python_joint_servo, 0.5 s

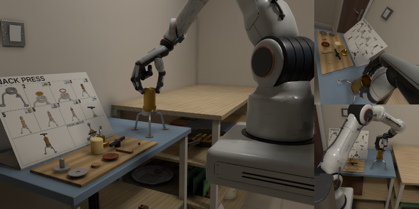R joints 42 31 85 20 74 -117, 599 -306 191, -2 1 -100, 81 58 -1, 44, tips 21 33 177, 34 98 178, 8 99 178, -15 61 80, -31 59 73. Torso joints 508. Base. Camera 15 710 324, 47 -87 -17, -88 -47 0
arm.servo_j([0.733, 0.543, 1.489, 0.354, 1.289, -2.043])
arm.gripper.move(0.044)
arm.move_thumb(0.021, 0.033, 0.177)
arm.move_index(0.034, 0.098, 0.178)
arm.move_middle(0.008, 0.099, 0.178)
arm.move_ring(-0.015, 0.061, 0.080)
arm.move_little(-0.031, 0.059, 0.073)
torso.move(0.508)
base.move(0.000, 0.000, 0.000)

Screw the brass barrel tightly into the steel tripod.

arm.servo_j([0.664, 0.309, 1.832, 0.521, 0.629, -1.251])
arm.gripper.move(0.029)
arm.move_thumb(0.024, 0.045, 0.175)
arm.move_index(0.033, 0.090, 0.176)
arm.move_middle(0.008, 0.093, 0.176)
arm.move_ring(-0.015, 0.061, 0.079)
arm.move_little(-0.030, 0.059, 0.073)
